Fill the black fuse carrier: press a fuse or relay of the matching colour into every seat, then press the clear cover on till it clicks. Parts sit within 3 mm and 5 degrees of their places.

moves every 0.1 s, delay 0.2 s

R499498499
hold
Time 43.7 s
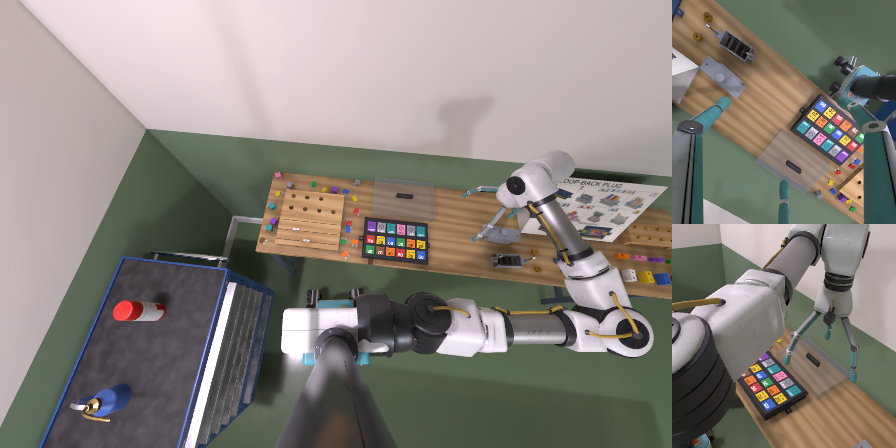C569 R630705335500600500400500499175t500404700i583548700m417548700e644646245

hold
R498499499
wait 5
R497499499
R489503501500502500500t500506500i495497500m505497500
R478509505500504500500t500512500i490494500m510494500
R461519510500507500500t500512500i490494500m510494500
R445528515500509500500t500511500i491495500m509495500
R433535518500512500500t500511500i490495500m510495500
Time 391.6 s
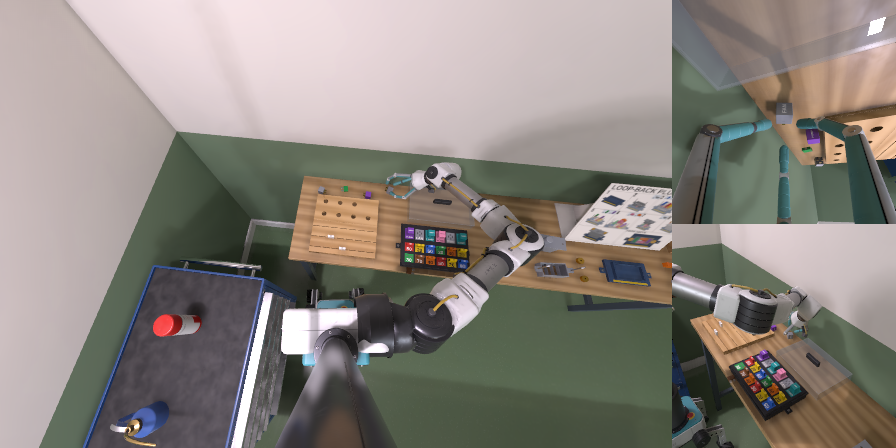C569 R568768400444579524429469437044t500472700i525514699m476514700e627674299

R499512499e494505505
hold
hold
hold
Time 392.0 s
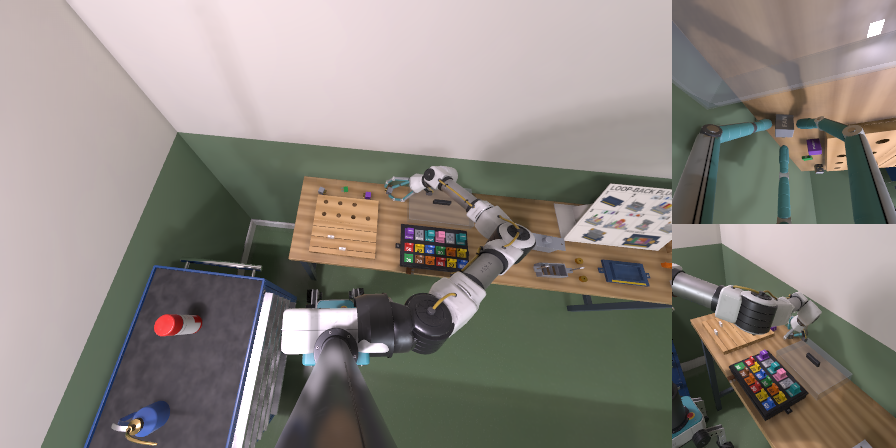C569 R568774400443579524429469436044t500472700i525514699m476514700e625676300

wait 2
Rt500504500i498499500m503498500
Rt500505500i496498500m505497500
Rt500505500
Rt500504500i496498500m504498500
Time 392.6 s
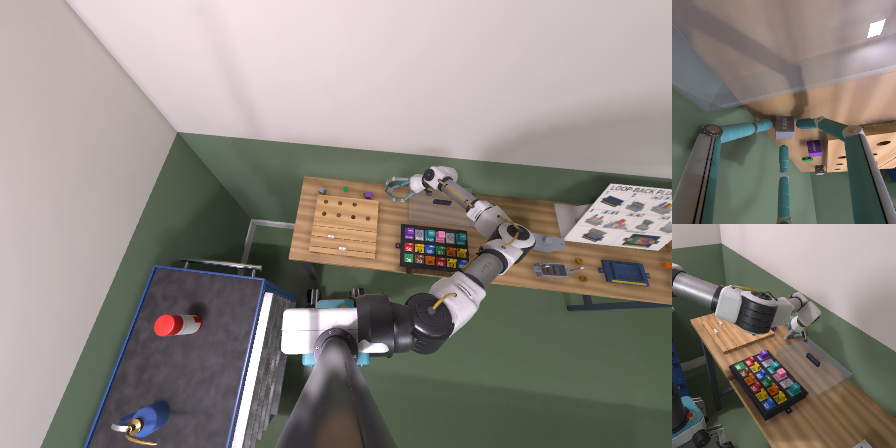C569 R568774400443579524429469436040t500474700i524514699m477513700e625676300

Ri496498500
Rt500504499i496497499m505497499
Rt500504498i496497498m505497498
Rt500505499i495496499m505497499
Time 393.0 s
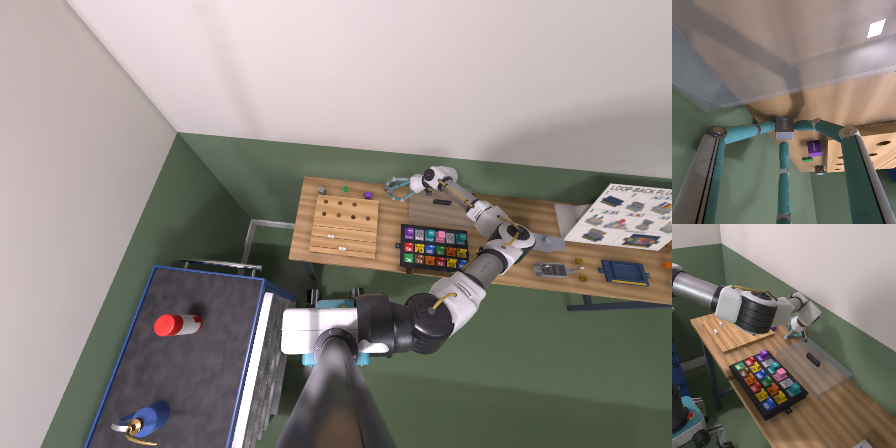C569 R568774400444579524429469436030t500479700i519512699m483510699e625676300

hold
Rm502499500
Ri496495498
Rt500503499i497496499m500500499
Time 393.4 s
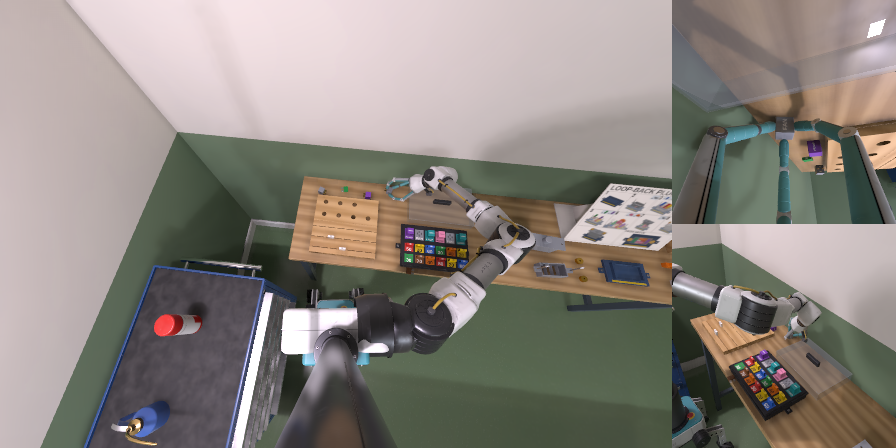C569 R568774400443579524429469436027t500480700i519512699m485509699e625676300

Rt500502499i499497499m499501500
R498492498
R499482498t500503499i497496499m501500500
R504467495500500499500t500504499i496495498m503498499
R512454489500499497500i495495498
R524452477499498494500
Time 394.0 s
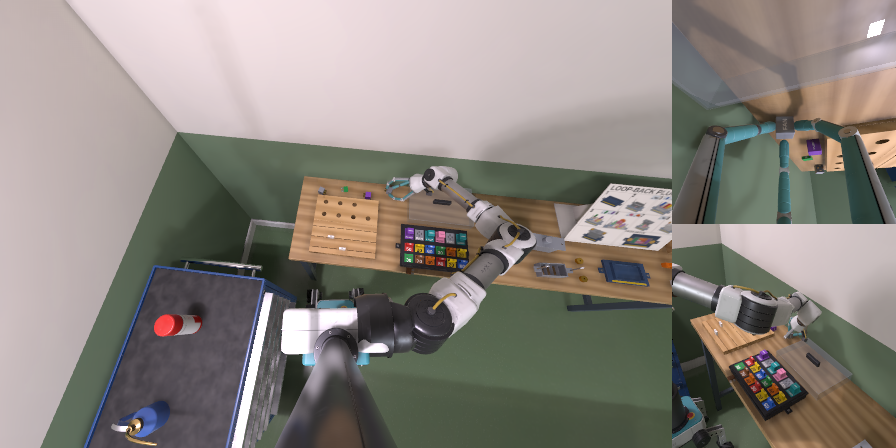C569 R568772399444579524429469436028t500480699i520512699m485509699e627675299

R539459464498497491500
R550471454498496488500
R556480449498495487500
R558486446497494486500
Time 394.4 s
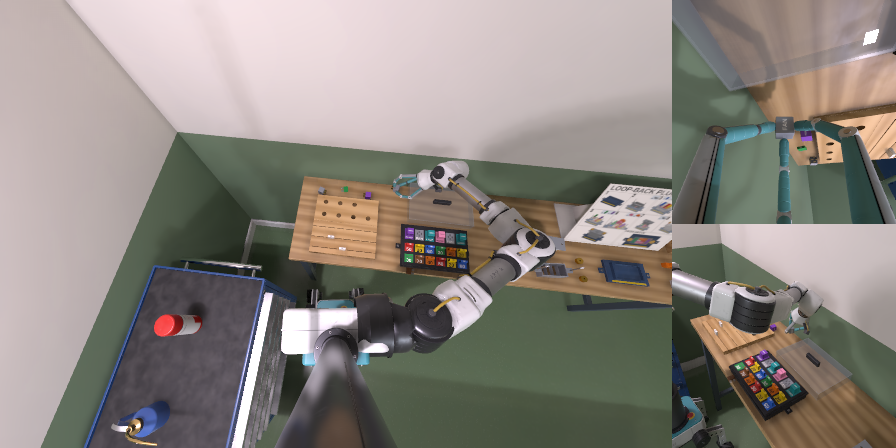C569 R575759394448582523429472436026t500480699i519512699m487508698e632668292

R559488446497494486500
R560488446496494486500
R560489446496494486500
R559489445496494486500
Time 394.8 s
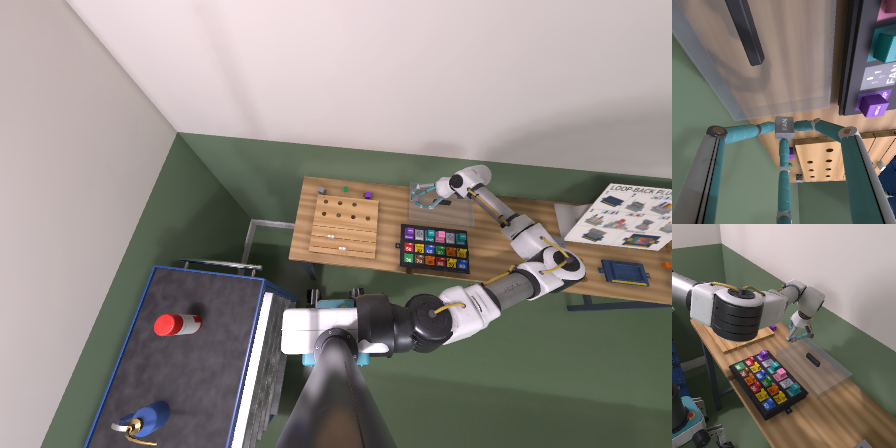C569 R597754375461591517429483432026t500480699i519512699m487508698e641661273

R559489445496494486500
R559489445496494487500
R559489446495494487500
R559490446495494487500
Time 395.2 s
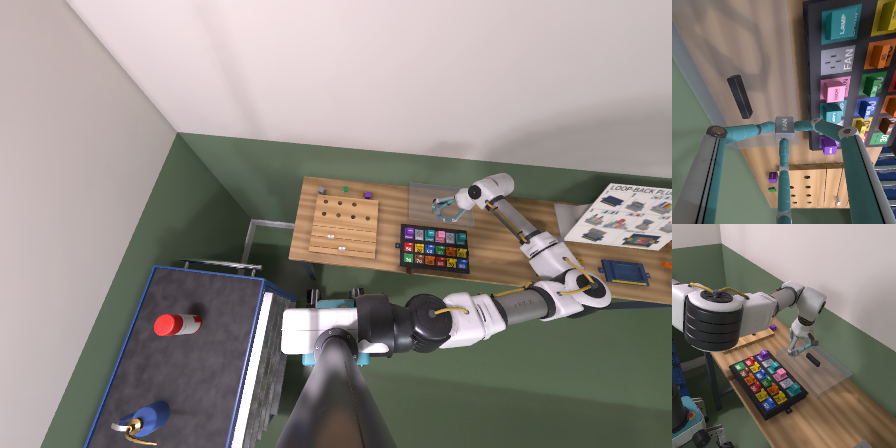C569 R617751357475596511432491428026t500480699i519512699m487508698e644656258

R558490447495494487500
R555494449495494487500
R550500454496495488500
R540510462496496490500
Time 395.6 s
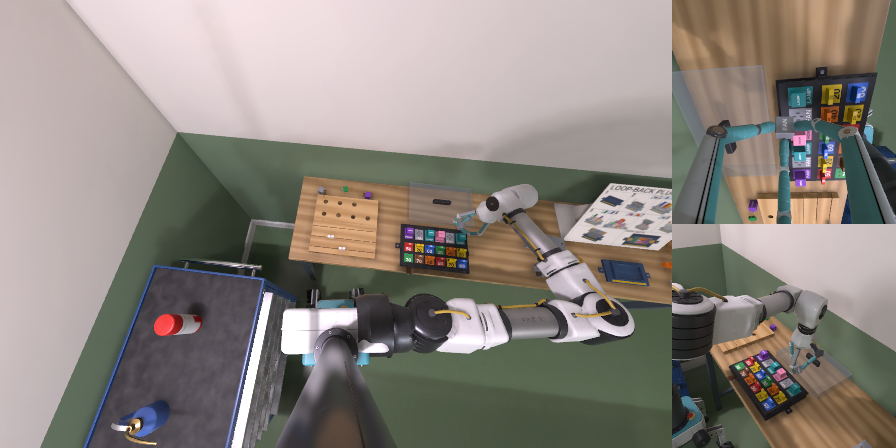C569 R635749342486599506435496424026t500480699i519512699m487508698e644653248

R530519472497497493500
R518524482498498495500
R509526490
R503526495
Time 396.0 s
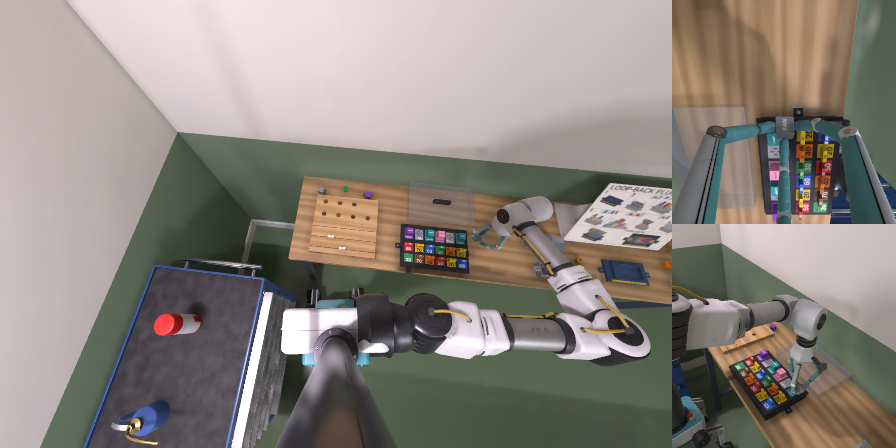C569 R652753328498600501439500421026t500480699i519512699m487508698e644649240

R500525498
R499524499
R499524499
R495520500
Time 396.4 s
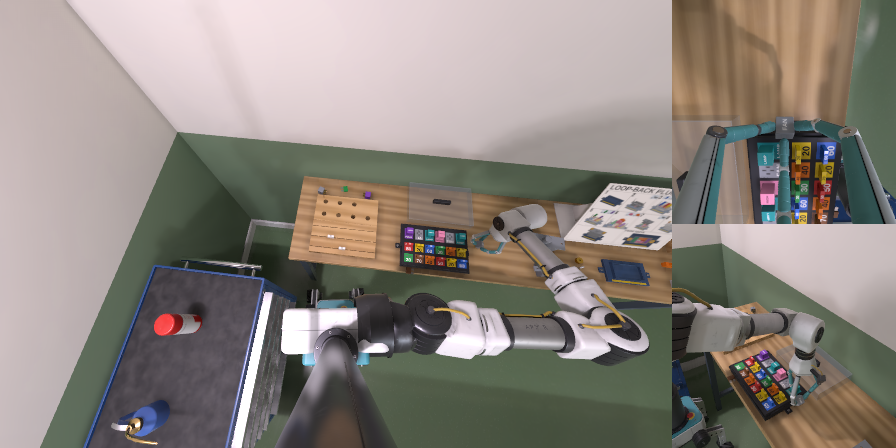C569 R654760326500600500440500420026t500480699i519512699m487508698e644650241

R490514500
R487506500
R488498500
R491493500500500502500
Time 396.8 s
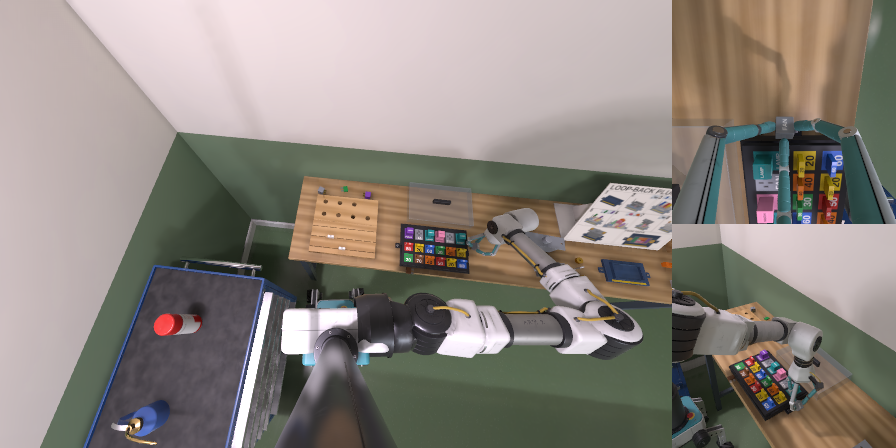C569 R653768326500600500439500420026t500480699i519512699m487508698e644652244

R492490500501500505500
R495489499501500513500
R497488499502500522500
R498489498503500533500
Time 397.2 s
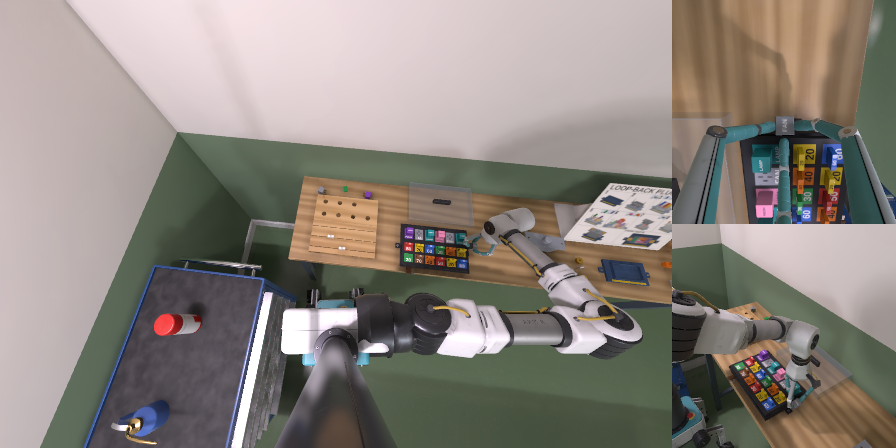C569 R649767326497600500440499420026t500480699i519511699m487507698e644651244

R498491499505500540500
R497492502506500535500
R497493503505500523500
R498489502
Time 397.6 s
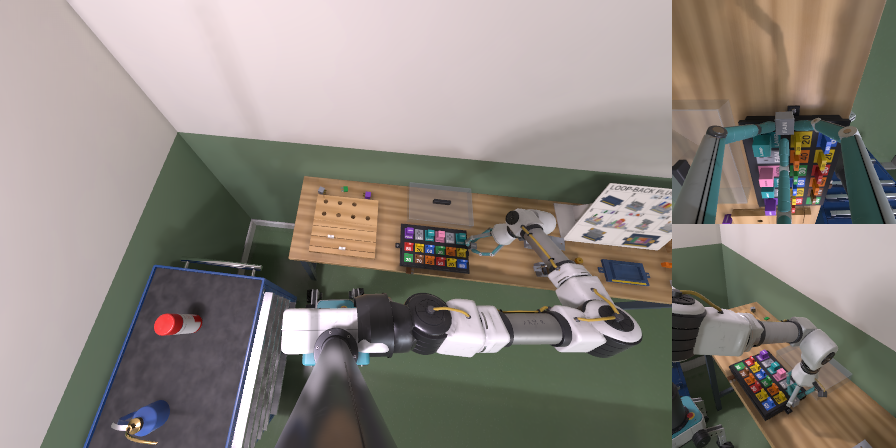C569 R648764326468595502442483420026t500480699i519512699m487507698e645652246

R500483499
R492474502500500499500
R478466510499500497500
R459467520499500495500
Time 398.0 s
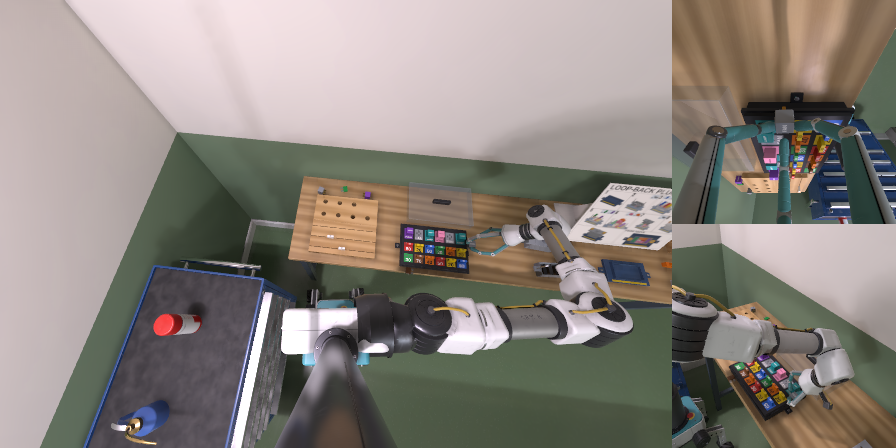C569 R646760327450586507446475419025t500480699i519512699m488507698e644653248

R444475528499500493500
R446490526499500493500
R458505520
R476516511
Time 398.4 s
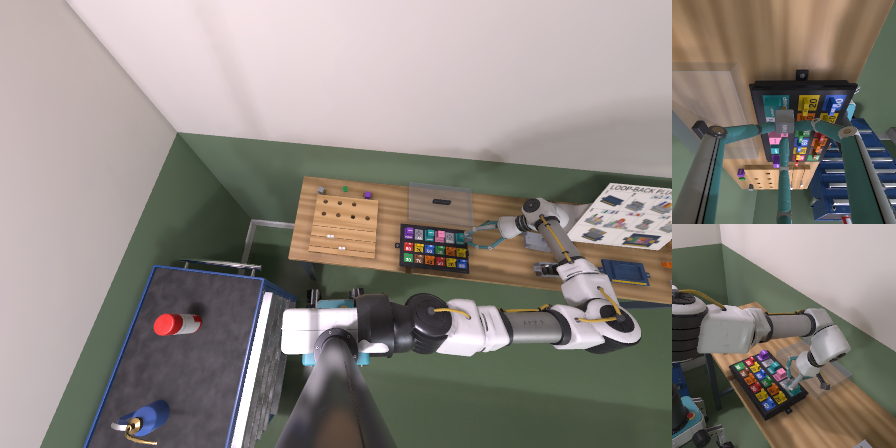C569 R636752332454589506445477420025t500480699i519512699m488507698e644652246

R488521504
R496518501
hold
Re499506500
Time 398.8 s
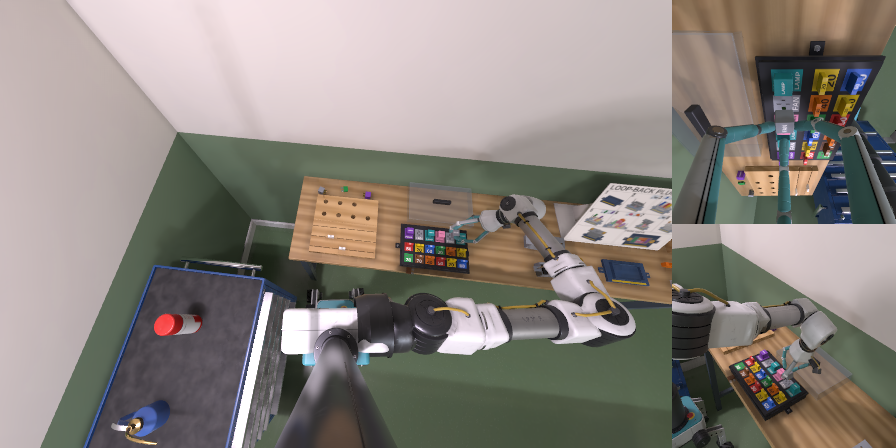C569 R626755338458591505444478420025t500480699i519512699m488507698e645653249

R498500498500500499500
hold
hold
R499498499
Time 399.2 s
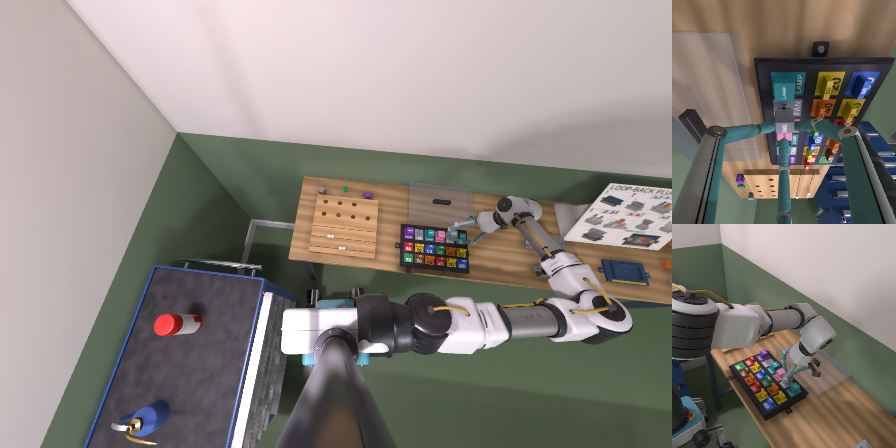C569 R626758338458591505444479420025t500480699i519512699m488507698e644654250

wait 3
R499497500
hold
Re499505499
hold
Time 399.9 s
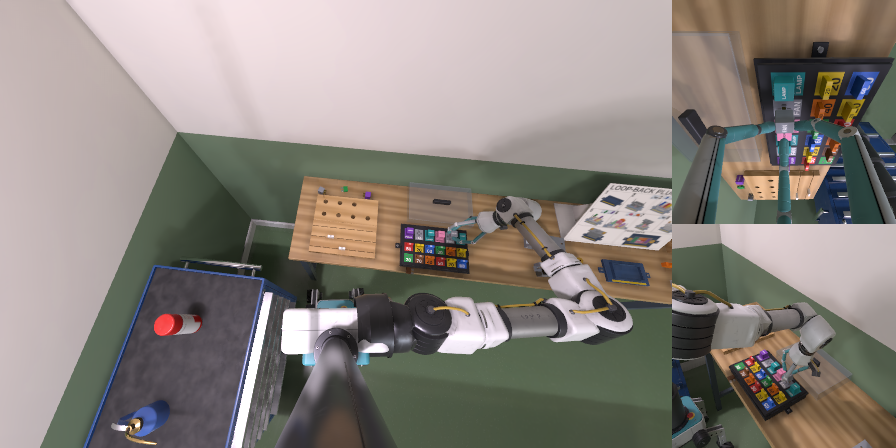C569 R626758338458591505444479420025t500480699i519512699m488507698e644654250

hold
hold
R501499499500500504500
R503500499499501508500
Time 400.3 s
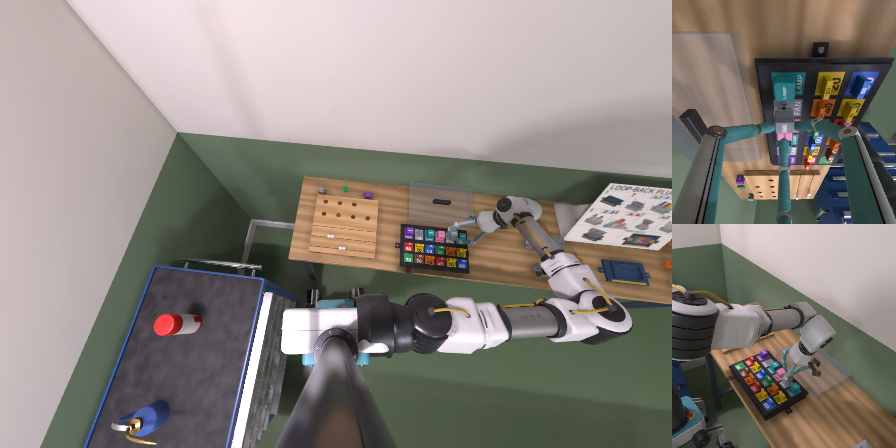C569 R626758338458591505444479420025t500480699i519512699m488507698e644654250

R505501500499501511500
R504502500499501512500
R502503499
R500504499500500505500
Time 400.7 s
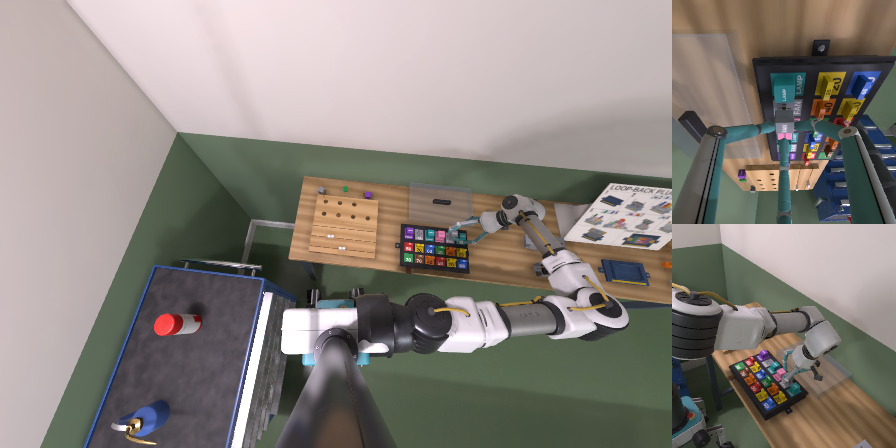C569 R627758338451587505446473420025t500480699i519512699m488507698e644655252

R498504499
R498503499
R497502499
R497501499
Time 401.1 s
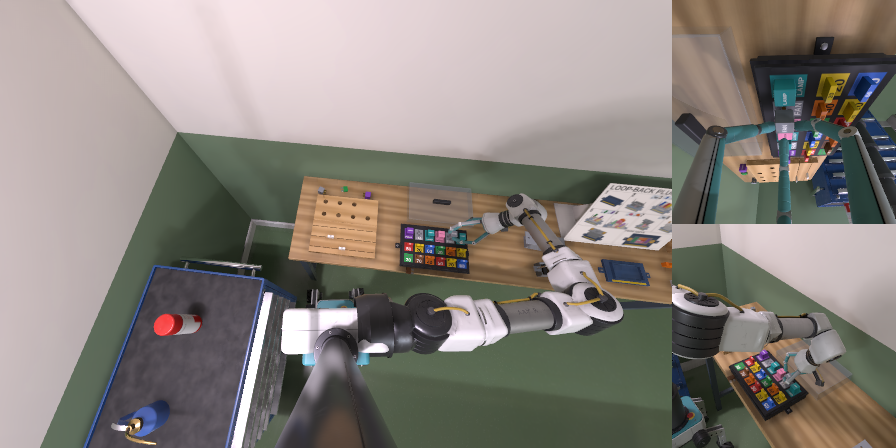C569 R627760338446584504447470421025t500480699i519512699m488507698e644656255

R497501499
R498501499
R499502499
R499502499
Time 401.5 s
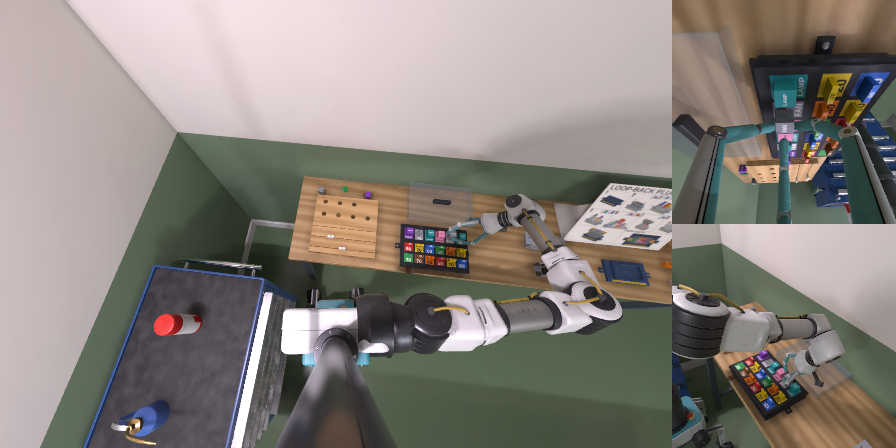C569 R627761338446584504447470421025t500480699i519512699m488507698e644657255

R499502499
hold
R499500498
hold
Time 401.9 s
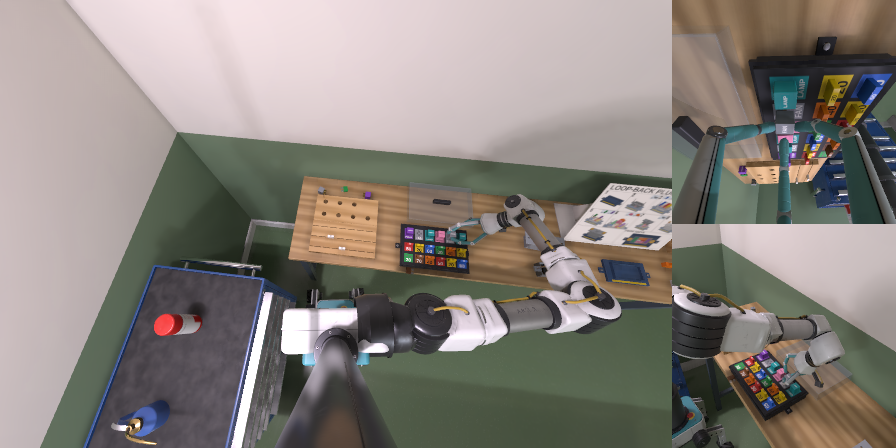C569 R627762338446584504447470421025t500480699i518512699m488507698e644657256

hold
Rt500507498i493490497m505497498
Rt500511497i487487495m510494496
R499500498t500512497i486486495m510494496
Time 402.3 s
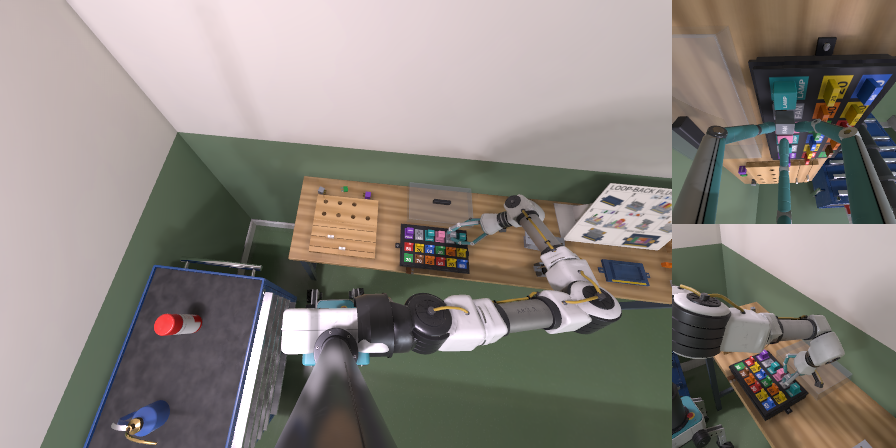C569 R627762338446584504447470421025t500480699i518512699m488507698e644657256

R499501498
R499503498i487485495m502498500
R499505498m502499500
R499506498
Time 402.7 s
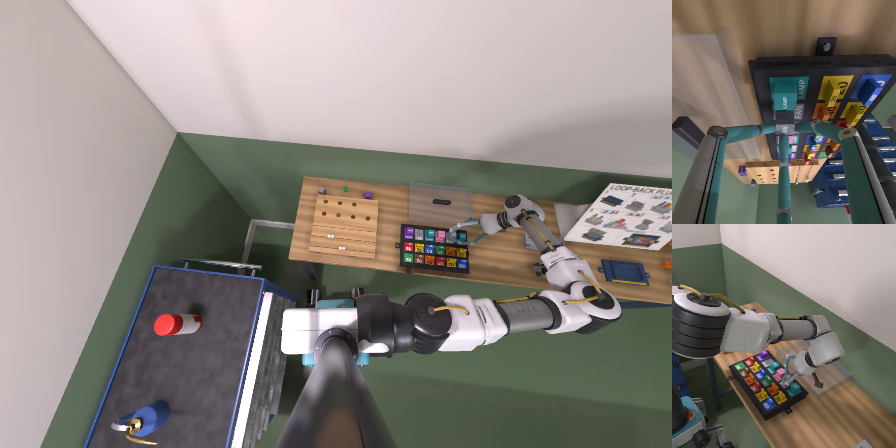C569 R627762338446584505447470420017t500481699i517512699m496503694e644657256

R500506498i488484494
R500506498
Ri489482494
hold
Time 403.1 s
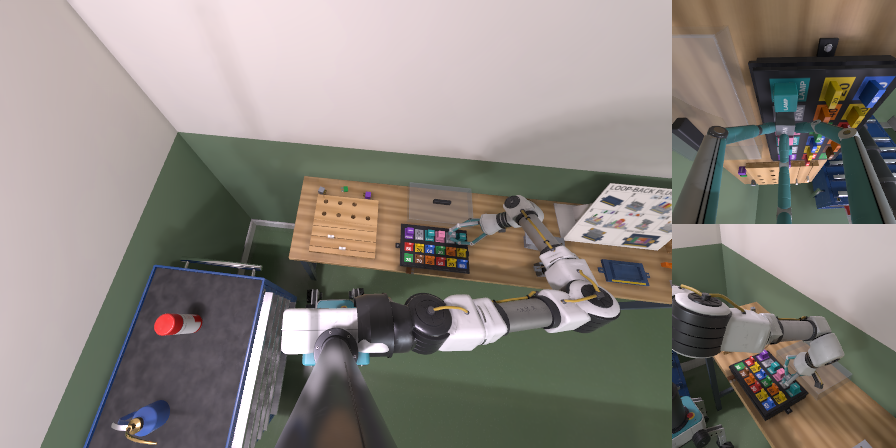C569 R627763339446584505447470420017t500482699i516513698m495503695e645657257

hold
R500503497t500506499i495491498m502499500
R500501497t500501500i499500500m500500501
R500500497t500499500i501500500m499500500
R499498497t500498500i501500500m498501500
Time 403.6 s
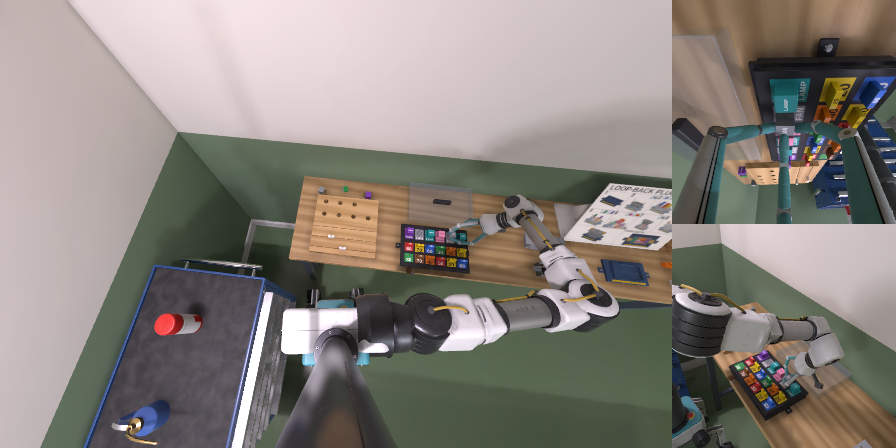C569 R628763339446584505447470420018t500481699i516513698m495503695e645657257

R499497498t500498500i502500500m498501500
Ri503501500
Rt500499499m498502500
R498496499i500499500m499501500
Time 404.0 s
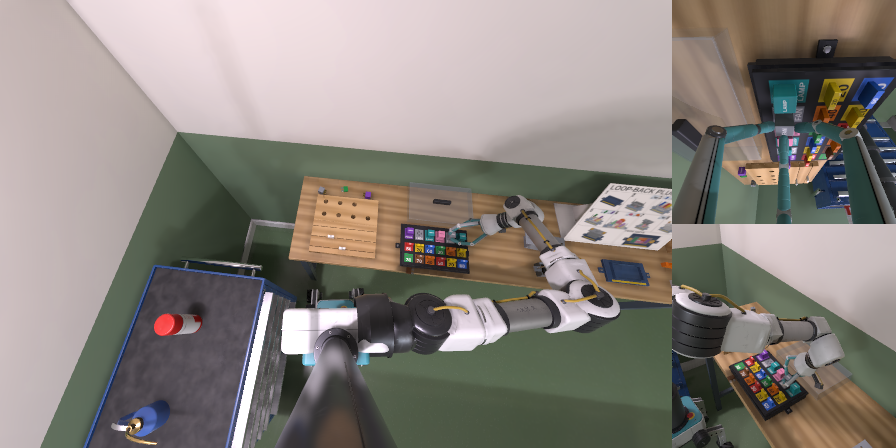C569 R627763338446584504447470420023t500478699i518514698m493504695e644657256

R498494499500500499500i498498500
R498492499500500497500
R497490498499500491500i498499500
R495488498499500484500
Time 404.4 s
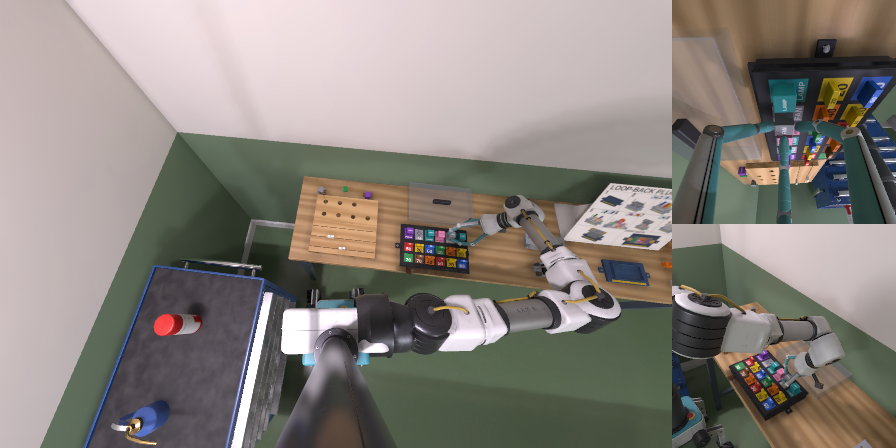C569 R627762338446584504447470421025t500477698i519514698m491505695e644657256

R494488498499499478500
R493489499499499475500
R493492500499499474500i501500500m496502501
R493496500499500476500t500500501i502500501m491505503
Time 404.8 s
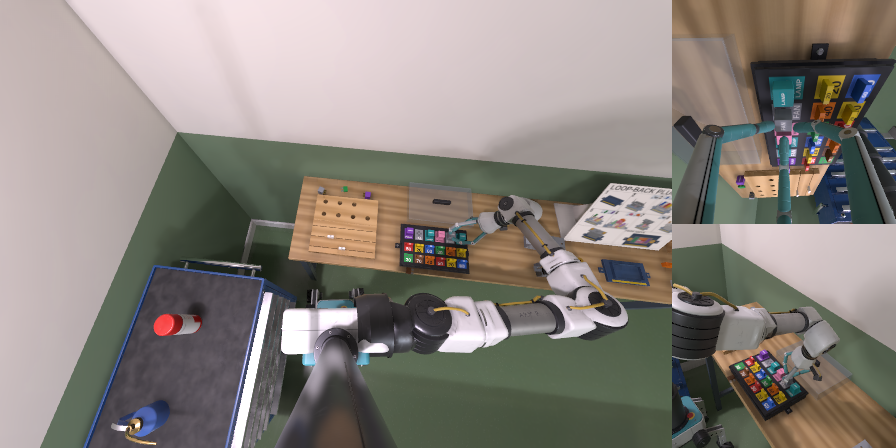C569 R627759338461592503443479421023t500477698i517513698m491505695e644654251

R495497500500500483500i503499501m490505504
R497498500t500499501m493504503
Rm496502501
Ri501500500
